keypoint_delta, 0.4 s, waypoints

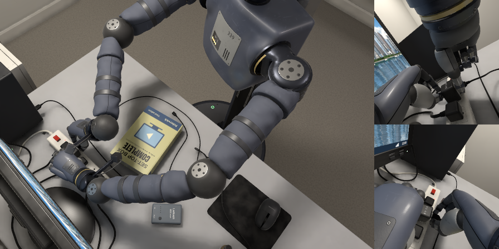R -285 967 429, -14 98 -17, -74 1 67, 2, tips 15 36 124, 16 60 126, 7 45 63, -10 43 56, -22 42 51. L -322 964 385, -40 83 39, 71 55 -43, 0, tips 18 -39 124, 16 -56 125, 6 -43 74, -10 -40 66, -21 -39 59. Base. Camera 1028, 6 88 48, 100 -7 0

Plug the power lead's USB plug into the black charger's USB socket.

R500500499503500497496500503t501497500i500502500m500500500r500500500l500500500 L500500501500500500500500500t498500500i500500500m500500500r500500500l500500500 B500500500
